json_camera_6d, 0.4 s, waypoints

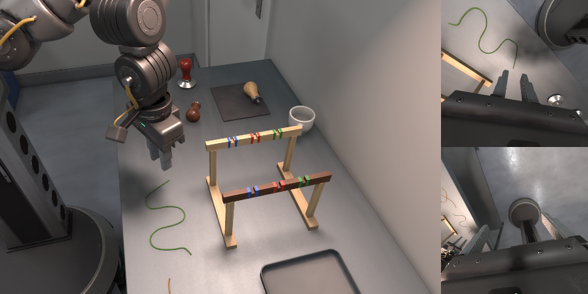R -474 36 264, -1 70 71, -97 17 -19, 110. L -119 23 675, -2 70 72, -68 -53 50, 26. Camera 1439, 1 -70 -71
{"right": {"position": [-0.474, 0.036, 0.264], "rotation": [0.254, 0.693, -0.674, -0.967, 0.172, -0.188], "gripper": 0.110}, "left": {"position": [-0.119, 0.023, 0.675], "rotation": [-0.734, 0.476, -0.484, -0.679, -0.535, 0.503], "gripper": 0.026}}

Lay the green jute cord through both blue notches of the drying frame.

{"right": {"position": [-0.474, 0.036, 0.264], "rotation": [0.254, 0.694, -0.674, -0.967, 0.172, -0.188], "gripper": 0.110}, "left": {"position": [-0.120, 0.074, 0.725], "rotation": [-0.734, 0.477, -0.484, -0.679, -0.533, 0.504], "gripper": 0.026}}
